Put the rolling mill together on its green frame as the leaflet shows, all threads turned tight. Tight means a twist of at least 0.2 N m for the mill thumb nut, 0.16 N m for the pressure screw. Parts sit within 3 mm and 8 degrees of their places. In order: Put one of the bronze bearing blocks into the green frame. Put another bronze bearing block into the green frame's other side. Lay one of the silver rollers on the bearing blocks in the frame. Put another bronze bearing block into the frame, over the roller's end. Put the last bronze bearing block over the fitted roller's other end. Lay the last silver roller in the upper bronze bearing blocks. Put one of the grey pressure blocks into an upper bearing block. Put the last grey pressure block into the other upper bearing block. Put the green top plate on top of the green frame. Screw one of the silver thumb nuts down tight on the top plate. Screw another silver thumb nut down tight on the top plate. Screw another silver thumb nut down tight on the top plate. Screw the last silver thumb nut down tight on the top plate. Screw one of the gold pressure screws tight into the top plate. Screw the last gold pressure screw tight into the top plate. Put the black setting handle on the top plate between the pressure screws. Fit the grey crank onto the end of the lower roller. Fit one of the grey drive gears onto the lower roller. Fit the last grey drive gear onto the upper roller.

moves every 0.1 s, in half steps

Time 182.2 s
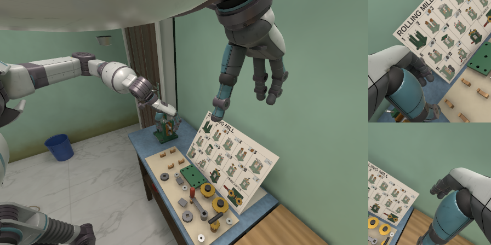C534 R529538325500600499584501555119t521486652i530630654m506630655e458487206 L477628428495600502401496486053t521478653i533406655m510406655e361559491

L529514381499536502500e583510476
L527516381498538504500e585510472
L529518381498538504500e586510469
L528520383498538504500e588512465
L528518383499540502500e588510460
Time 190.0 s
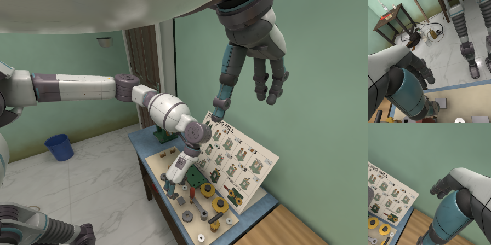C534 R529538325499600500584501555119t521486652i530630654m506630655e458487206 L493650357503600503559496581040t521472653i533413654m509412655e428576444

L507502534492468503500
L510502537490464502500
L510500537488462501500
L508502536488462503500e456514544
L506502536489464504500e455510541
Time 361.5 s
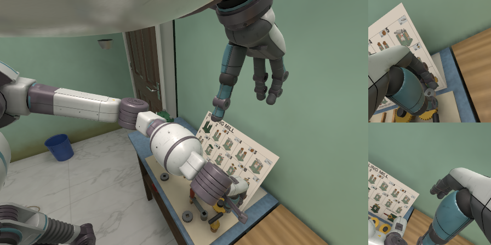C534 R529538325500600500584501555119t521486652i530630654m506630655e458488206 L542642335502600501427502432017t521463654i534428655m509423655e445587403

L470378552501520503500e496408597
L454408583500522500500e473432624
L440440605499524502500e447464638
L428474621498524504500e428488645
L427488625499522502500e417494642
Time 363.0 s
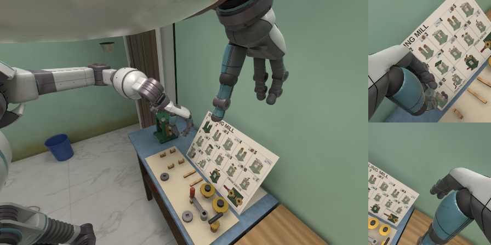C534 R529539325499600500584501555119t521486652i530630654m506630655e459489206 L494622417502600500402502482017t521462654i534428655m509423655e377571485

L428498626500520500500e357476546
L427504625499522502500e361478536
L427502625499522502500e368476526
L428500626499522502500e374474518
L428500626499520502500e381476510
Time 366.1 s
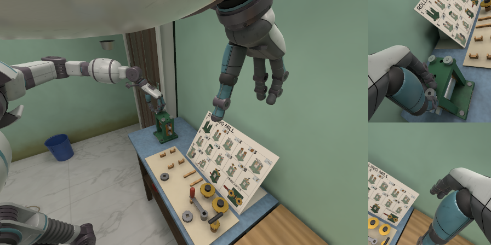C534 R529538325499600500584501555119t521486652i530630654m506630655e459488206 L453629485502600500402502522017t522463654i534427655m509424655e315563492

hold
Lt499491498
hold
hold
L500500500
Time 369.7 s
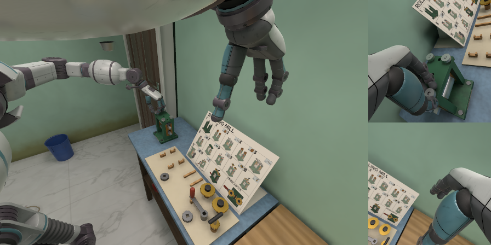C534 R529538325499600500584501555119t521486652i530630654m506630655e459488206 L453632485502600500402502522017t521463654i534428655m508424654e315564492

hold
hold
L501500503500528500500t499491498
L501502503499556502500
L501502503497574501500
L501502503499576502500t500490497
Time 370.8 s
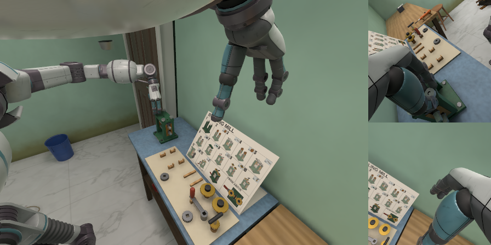C534 R529538325500600499584501555119t521486652i530630654m506630655e459488206 L452631486502600498467502594017t521462654i534427655m509424654e337571492

L501500503501576503500e586502495
L501500503501576503500
L501500503502576501500
L503500503502576501500e578494487
L503500503503574503500
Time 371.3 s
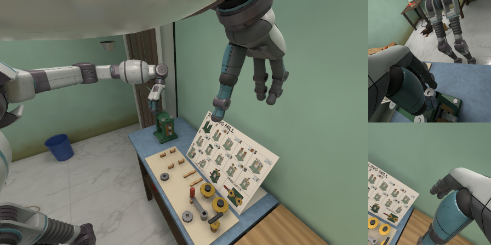C534 R529538325500600499584501555119t521486652i530630654m506630655e459488206 L452631486502600498531502595017t521462654i534427655m509423655e356571491

L504498502503552503500
L502500501
hold
hold
hold
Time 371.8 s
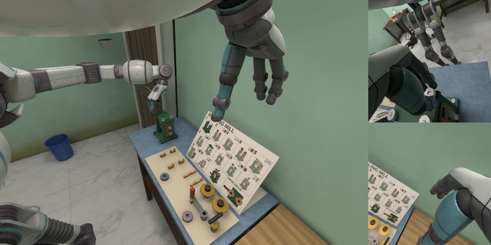C534 R529538325500600500584501555119t521486652i530630654m506630655e459488206 L453632486501600498546501589017t521462654i534427655m509423655e362571489

Lt499495499i499504499m500503499
Lt500499500i500501500m500501500
Lt500501500i500499500m500499500
hold
Lt500501500i500499500m500499500
Lt500501500i500499500m500499500
Lt500504500i500496500m500496500
Lt500505499i500489499m500492499
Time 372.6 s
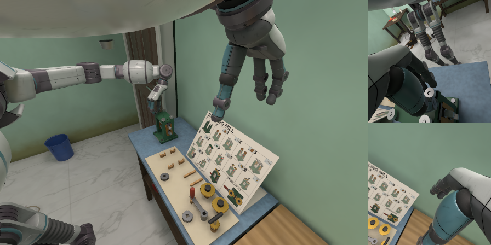C534 R529538325499600500584501555119t521486652i530630654m506630655e459488206 L453631486500600499546501589025t521465654i534422655m509419655e362570489

Li499492499m500494499
Lt500501500i499496500m500498500
Lm500502500
Li500501500
L500502500500478500500
L503506499501432498500e444504512
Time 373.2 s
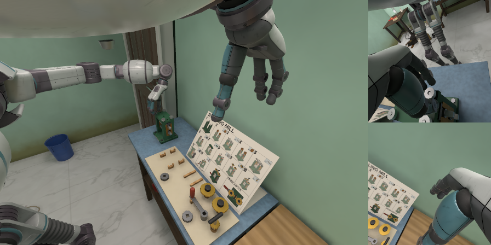C534 R529539325499600500584501555119t521486652i530630654m506630655e459488206 L453631486500600499542501591031t521467654i533417655m509416654e362571489

L502506495500414500500
L498500484494442499500
L501498474492478499500
L506500476
L512502483
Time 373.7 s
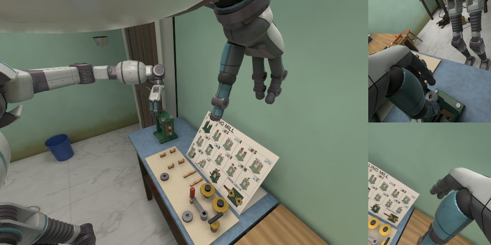C534 R528538325500600500584501555119t521486652i530630654m506630655e459488206 L453632483500600497503503600037t521473654i533417655m509416654e352572491

L513502486t501493498
L510502487t500490498
L508500486t501488498
L506500483t501486498
L504500482t502484497
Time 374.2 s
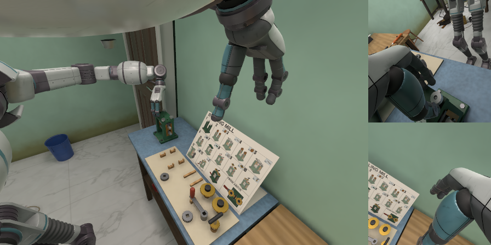C534 R529538326499600499584501555119t521486652i530630654m506630655e459488206 L456632481501600497503503600039t520476654i533417655m509416654e353573491

L500500480t503482497
L497500481t505482497
L493500482t508483497
L489498486t510487498
L486498492
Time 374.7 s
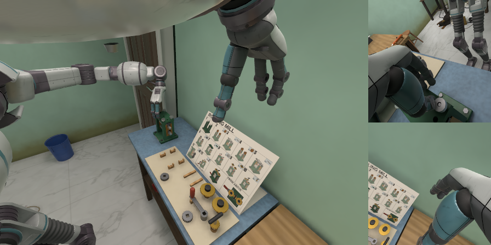C534 R529539325499600500584501555119t521486652i530630654m506630655e459488206 L456632477500600496503504600020t520456650i533417655m509416654e353573491

L486500496498500499500t506501501
L487504499t503505502e488494503
L489504500t502509503
L488504501t501511503
L489504506t501513503
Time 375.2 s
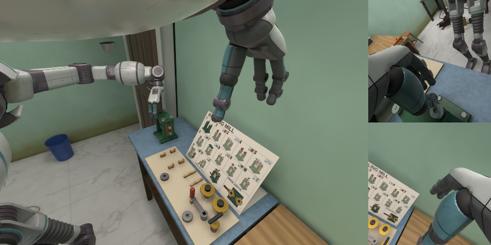C534 R529539325499600500584501555119t521486652i530630654m506630655e459488206 L453632476501600496503504600019t524456651i533417655m509416654e349572491

L489504510t500514503
L489504515t500516503
L493504516t499518503
L495504520t498519503
L499504522t496521503
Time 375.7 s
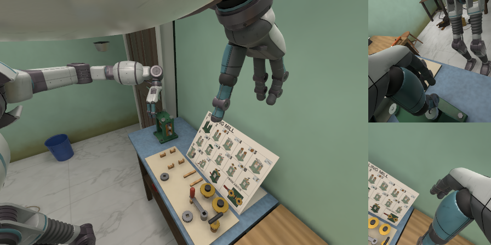C534 R529538325500600500584501555119t521486652i530630654m506630655e459488206 L450632477501600496503504600022t527459652i533417655m509416654e347572491

L502506521t493522503
L507506518t490521502
L511504516t489515500
L513500510t490506499
L512498508t493499499
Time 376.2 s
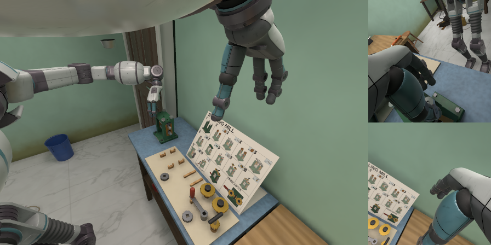C534 R529538326499600499584501555119t521486652i530630654m506630655e459488206 L451632481501600495503505600046t519482654i533417655m509416654e348572491

L511498505t497494500
L510500502t500491500
L511502500t503488500
L512502499t504487499
L513500495t504487498
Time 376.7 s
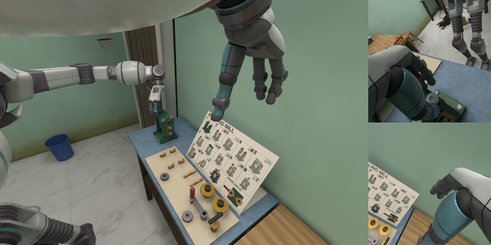C534 R529538325500600499584501555119t521486652i530630654m506630655e459488206 L453632482501600496503504600040t520476654i533417655m509416654e351572491

L512500492t502486498
L510500487t501485498
L509500484t499484497
L508502482t500482497
L505502480t501481496
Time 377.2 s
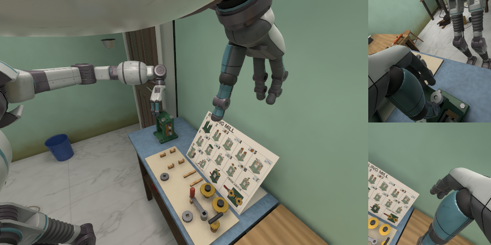C534 R529538326499600499584501555119t521486652i530630654m506630655e459488206 L456632481501600496503504600038t520475654i533417655m509416654e353573491

L501502478t502480496
L496502480t506481496
L489500484t508486498
L487498490t507494499
L490500493t506501501
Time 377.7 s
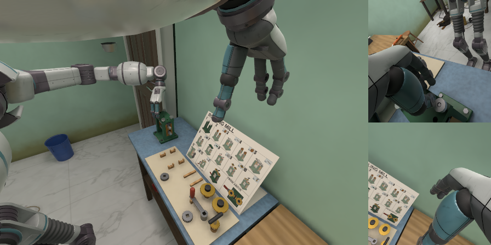C534 R529538325499600500584501555119t521486652i530630654m506630655e459488206 L455632477501600496504504600016t522453650i533417655m509416654e352573491

L495502498t504506502
Lt502509503
Lt502511503
Lt501513503
Lt500515503
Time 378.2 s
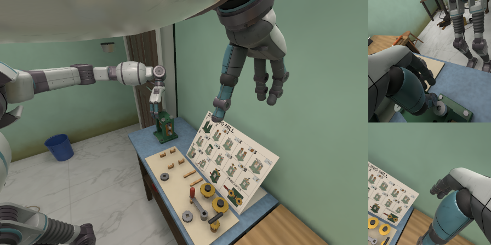C534 R529539325499600500584501555119t521486652i530630654m506630655e459488206 L455632476501600496504504600019t524456651i533417655m509416654e352573491

L494504504t499517503
L489504504t499518503e490492502
L487504505t499519503
L485506509t500520503
L486506511t501521503
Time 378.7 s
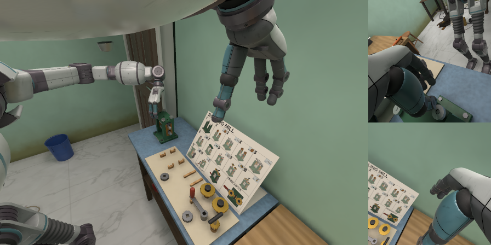C534 R529539325499600500584501555119t521486652i530630654m506630655e459488206 L453632475501600496504504600024t521460652i533417655m509416654e350572491

L486506516t502522503
L487506518t502523503
L488506521t502525503
L491506525t502526503
L495508526t502528503
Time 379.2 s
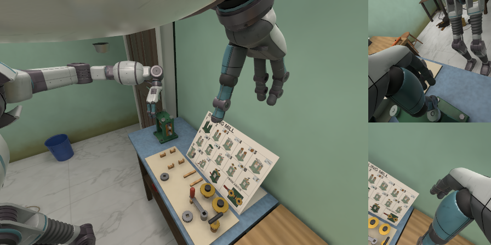C534 R529538324499600500584501555119t521486652i530630654m506630655e459488206 L450631476501600496504504600024t525461652i533417655m509416654e348572491

L499508528t498529503
L505508524t493526502
L510504517t493512500
L509500509t496489499
L506496505t498480499
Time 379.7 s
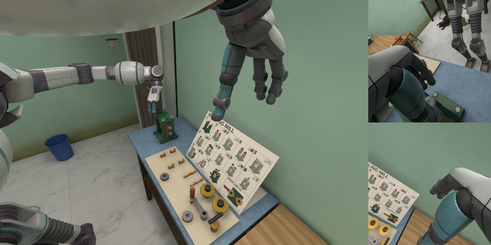C534 R529539326499600499584501555119t521486652i530630654m506630655e459488206 L451633481501600495503505600050t522487655i533417655m509416654e349572491

L505498504t500481499
L508500506t500486498
L513502501t500486498
L515500496t500486498
L515498491t499486498
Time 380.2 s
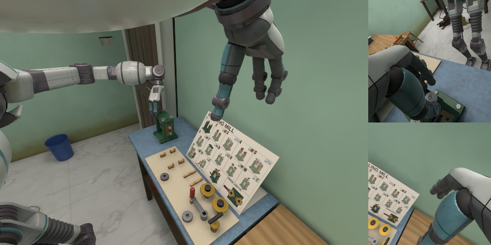C534 R529538326500600499584501555119t521486652i530630654m506630655e459488206 L453633483501600496503504600037t523474654i533417655m509416654e351573491

L514498489t498485497
L511498485t498484497
L510498483t498482497
L511498481t497481496
L510498478t496479495
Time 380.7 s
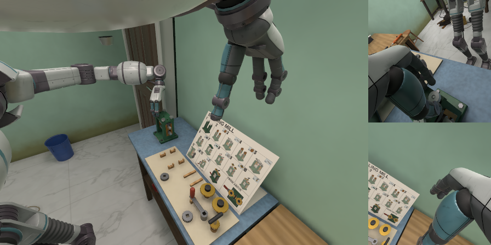C534 R529538326500600499584501555119t521486652i530630654m506630655e459488206 L455633482500600496502504600039t525476655i533417655m509416654e353573491

L507498475t495477495
L506498472t494474494
L504498471t494471494
L502498470t493468493
L499498469t493465492
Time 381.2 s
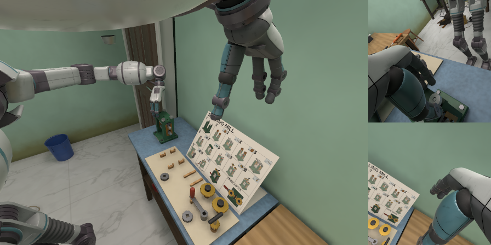C534 R529538326500600499584501555119t521486652i530630654m506630655e459488206 L454633481500600497502503600044t524481655i533417655m509416654e352573491

L496500470t494461491
L494500469t495458489e492496503
L494498469t497455488
L493498471t500452487
L493498473t502450486
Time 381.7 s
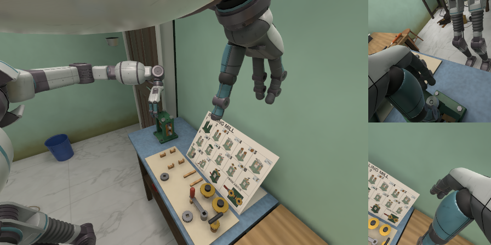C534 R529539326499600499584501555119t521486652i530630654m506630655e459488206 L452633480501600497502503600046t516482654i533417655m509416654e349572491

L492498474t504449486
L492498474
L493498477t507473496i500501500
L494498480t508480497i500503499m500502499
L494498484t509479498i500504499m500503499
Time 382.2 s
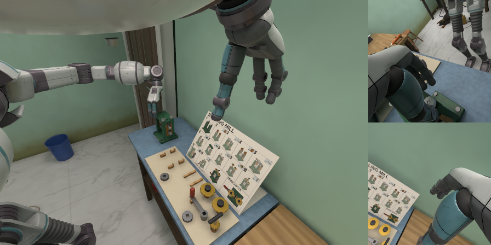C534 R529539326499600499584501555119t521486652i530630654m506630655e459488206 L451633481501600497502503600044t515482654i533418654m509417654e348572492

L496498489t506479497m500503499
L502500496
L506500501t499482497
L510500502
L513498501
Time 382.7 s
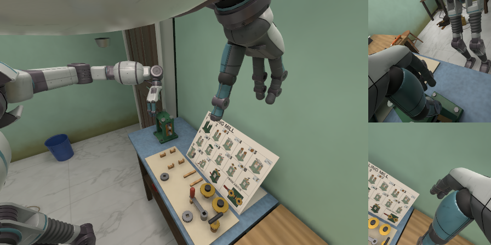C534 R529538325500600499584501555119t521486652i530630654m506630655e459488206 L450633481501600496503504600031t526471653i533420654m509420653e348572491

L515498500
L516498498
L517498497
L515498496
Lt494497500i500496501m500497501
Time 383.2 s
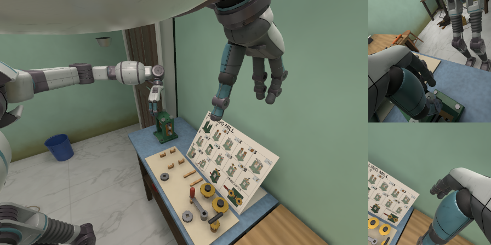C534 R529538326500600499584501555119t521486652i530630654m506630655e459488206 L452633483500600496502504600030t527471653i533420654m509420653e350572491

Lt493496500
Lt492495499
Lt492492499i500499500
Lt493489498
Lt494488498
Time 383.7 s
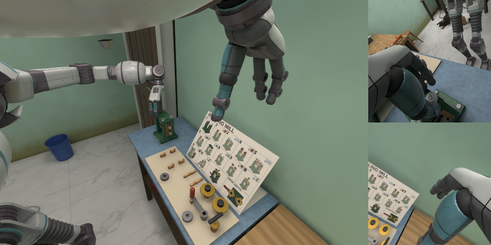C534 R529538325500600499584501555119t521486652i530630654m506630655e459488206 L453633483501600496503504600037t521474654i533417655m509417654e351572491

Lt496486497
L504496506504500500500t497486497
L504494521506496501500t499485497
L503492519506460501500t500486497
L500496509503418499500t502492499e414490510
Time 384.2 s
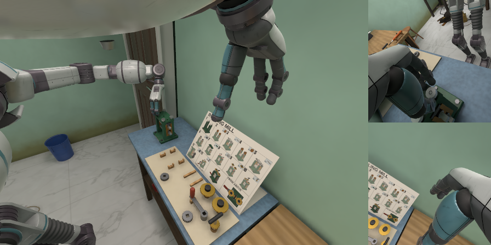C534 R529539325499600500584501555119t521486652i530630654m506630655e458488206 L454632486500600499494501600025t517461652i533417654m509417654e349572491

L495500502501390498500e380484510
L493498501499384497500t503499500
L493498497499394497500t504501500e388472500
L495498496497406497500t504503501e409468499
L500498496498416495500t503505501
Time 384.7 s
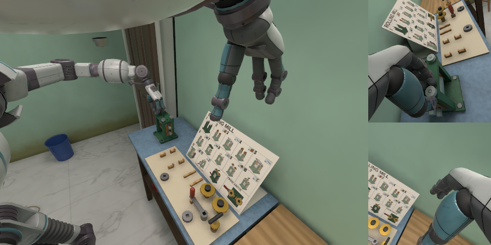C534 R528538325500600500584501555119t521486652i530630654m506630655e459488206 L452632486499600500418499557024t520461652i533417654m509417654e324566493

L499500497500422496500t501506501
L499500497500428496500
L497498497501432498500
L497500497501434498500e478480499
L499500497501434498500
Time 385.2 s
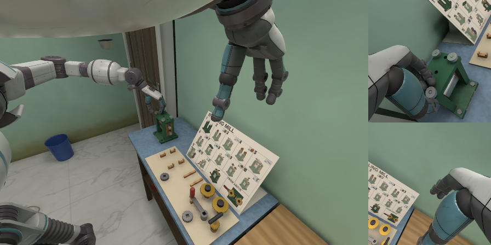C534 R529538325499600500584501555119t521486652i530630654m506630655e459488206 L452632486500600499400500499030t521467653i533417654m509417654e314562492

L502498496501436498500
L502498496501434498500
L501498498501426498500
L501500498500418500500e540512505
L502500496502410501500
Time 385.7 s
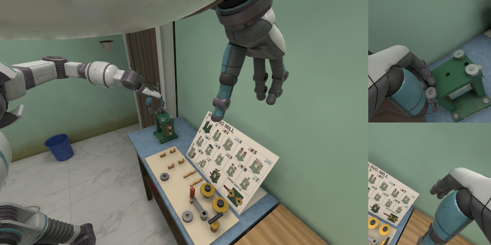C534 R529538325499600499584501555119t521486652i530630654m506630655e459488206 L452632486501600498419499441030t521467653i533417654m509417654e317563492

L503500497502398501500
L503502497502388501500e606528503
L503502497501382503500
L503500499503398503500
L501506498503440503500e572518495
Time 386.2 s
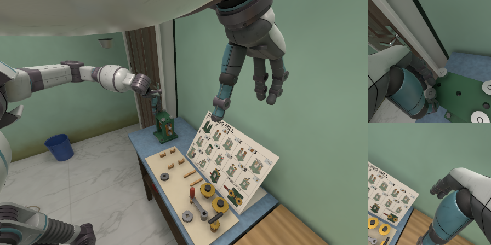C534 R529538325500600499584501555119t521486652i530630654m506630655e459488206 L453632485502600498496498400030t521467653i533417654m509417654e340570492

hold
L498502499
hold
hold
L500502500499500502500
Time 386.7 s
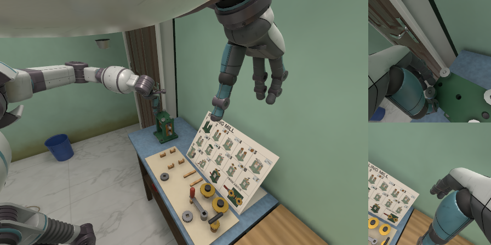C534 R529538325500600500584501555119t521486652i530630654m506630655e459488206 L452633485501600500505499400030t521467653i533417654m509417654e344571492

hold
hold
hold
L499498502t500496500i500504500m500504500
hold
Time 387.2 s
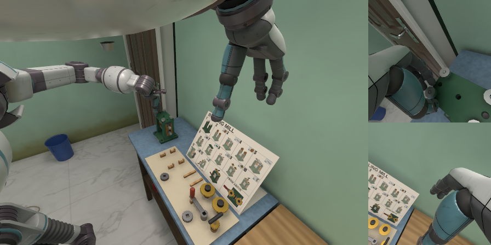C534 R529538325499600500584501555119t521486652i530630654m506630655e459488206 L452633485501600499505499400029t521466653i533417654m509417654e344571492

L502498501500504500500t500496500i500504500m500504500
L500500500500528500500t500497500i500505500m500504500
L500500500500556500500t500502500m500504500
L497500501501572498500i500505500m500504500
L496500500501576498500t500499500i500501500m500499500e418476503
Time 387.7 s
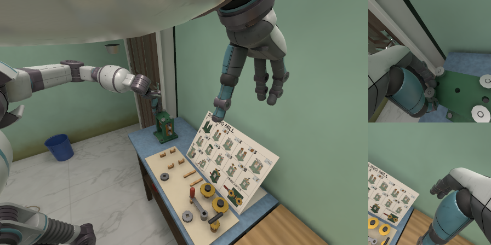C534 R529539325499600500584501555119t521486652i530630654m506630655e459489206 L453633486500600499475499403021t522465653i534424655m509424654e336569493

L496498500501578498500t501488497i499504498m500503498
L498500499499578497500t502478494i498509496m500508496
L501500498499576497500t502473491i498514495m500511495
L500498500499576497500i498515495
L500498500499576497500m499510496e450478495
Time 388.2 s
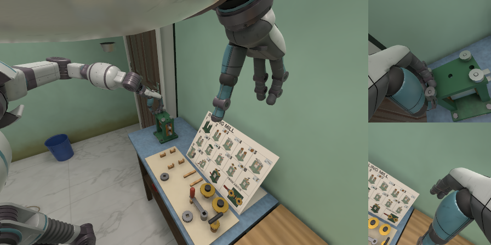C534 R529539325499600500584501555119t521486652i530630654m506630655e459488206 L452633486500600500421500439015t521460652i534424654m509425653e319564492

L498500499498576499500
L498500499498574499500
L500500500496570498500e487482501
L501500503496564498500
L501500503498558499500
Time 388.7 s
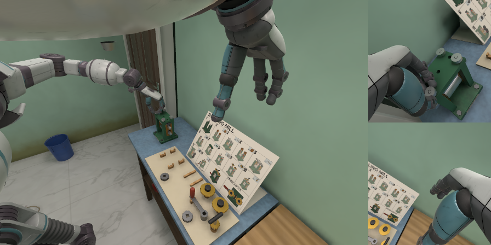C534 R529539325499600499584501555119t521486652i530630654m506630655e459488206 L452633486500600500400500496015t520460652i534424654m508425653e314560492

L502500501498554499500
L502500501498554499500
L502500501500554500500
L502500501500552500500
L502500501499552502500e538508504
